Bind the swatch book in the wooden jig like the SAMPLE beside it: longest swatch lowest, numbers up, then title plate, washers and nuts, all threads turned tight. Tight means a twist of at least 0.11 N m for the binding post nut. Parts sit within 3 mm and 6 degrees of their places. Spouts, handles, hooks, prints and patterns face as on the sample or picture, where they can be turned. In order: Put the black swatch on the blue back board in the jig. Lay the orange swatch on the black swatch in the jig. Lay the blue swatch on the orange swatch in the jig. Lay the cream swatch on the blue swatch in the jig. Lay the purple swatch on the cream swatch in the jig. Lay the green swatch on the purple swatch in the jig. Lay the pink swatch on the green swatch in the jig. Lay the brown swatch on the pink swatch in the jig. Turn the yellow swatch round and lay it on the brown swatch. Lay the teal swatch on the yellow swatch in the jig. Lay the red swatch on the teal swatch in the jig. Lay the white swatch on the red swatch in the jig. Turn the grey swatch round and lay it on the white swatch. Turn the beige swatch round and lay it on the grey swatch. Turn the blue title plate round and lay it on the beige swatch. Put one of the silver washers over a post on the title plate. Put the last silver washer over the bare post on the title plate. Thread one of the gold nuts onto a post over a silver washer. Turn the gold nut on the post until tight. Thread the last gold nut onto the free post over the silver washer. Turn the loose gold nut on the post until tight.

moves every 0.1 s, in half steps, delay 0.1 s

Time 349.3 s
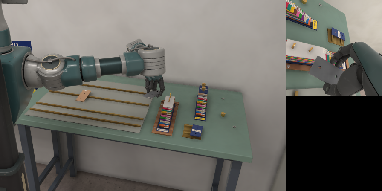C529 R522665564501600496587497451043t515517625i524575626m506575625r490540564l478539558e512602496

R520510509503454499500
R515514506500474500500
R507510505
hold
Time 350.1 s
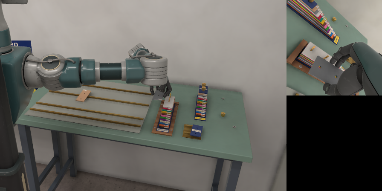C529 R526668566502600497598497479043t515517625i524575626m506575625r490540564l478539558e512605491

R510498502
R524500506503500499500
R536502511504500500500
R545502513506500501500
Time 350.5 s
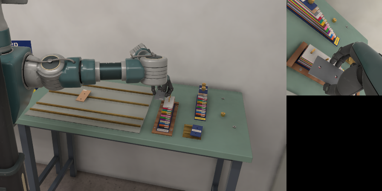C529 R530668568503600499598497479043t515517625i524575626m506575625r490540564l478539558e512605492

R545502513507500499500
R537504510
R523508508503500499500
R509512504
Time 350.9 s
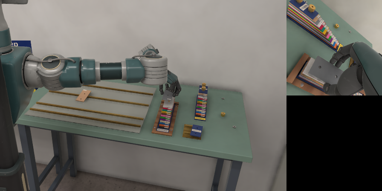C529 R539669571503600502598498479043t515517625i524575626m506575625r490540564l478539558e512605493

R501510498
R497506497
hold
R498500499
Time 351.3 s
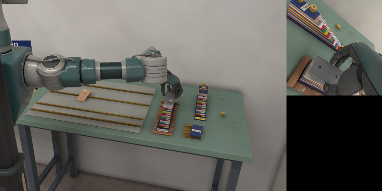C529 R540672571503600502598498479043t515517625i524575626m506575625r490540564l478539558e512605493

hold
hold
hold
R496498498501498498500
hold
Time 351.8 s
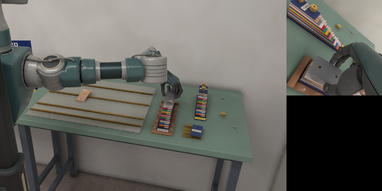C529 R540672571503600502598498479043t515517625i524575626m506575625r490540564l478539558e512605493

R497500497
R497502497
hold
R498500499
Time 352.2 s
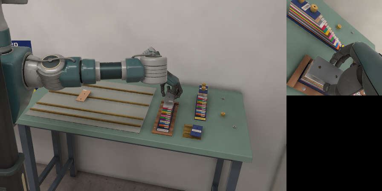C529 R540672571503600503598497480043t515517625i524575626m506575625r490540564l478539558e512605493

hold
hold
hold
R497502497
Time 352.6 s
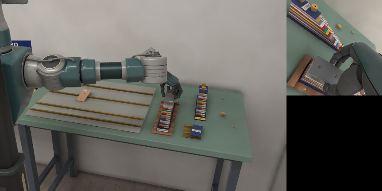C529 R540673571503600503598497480043t515517625i524575626m506575625r490540564l478539558e512605493

R497506497
R499508497e502508501
R499506497e501508503
R499506497e501504503
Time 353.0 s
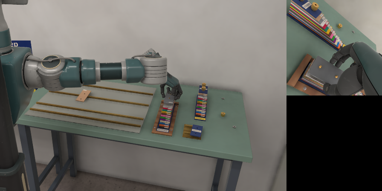C529 R540675571503600502598497480043t515517625i524575626m506575625r490540564l478539558e512606493

R496506498e502500505
R496510498e500500504
R499512497e500502504
R499508497t500501500
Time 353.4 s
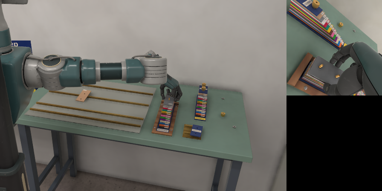C529 R540677571503600503598497480043t515517625i524575626m506575625r490540564l478539558e512606494

Rt500499500i500501500m500501500
Rt500498500i500502500m500502500
Rt500498500i500503500m500503500
Rt500497500i500504500m500503500
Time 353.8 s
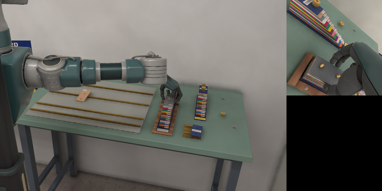C529 R540677571503600503598497480046t515515625i524577626m506577625r490540564l478539558e512606494

Rt500496500i500504500m500504500r500500501l500500501
Rt500497500
Rr500500502
hold
hold
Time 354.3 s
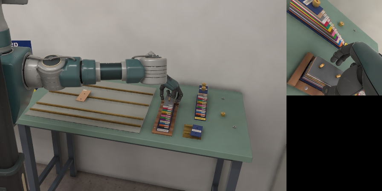C529 R540677571503600503598497480054t515512625i524581626m506581625r490540566l479539559e512606494

Rl501500501
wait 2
R496480498t500501500
R496462498500502500500
R485446500499510502500
R470440504501522503500
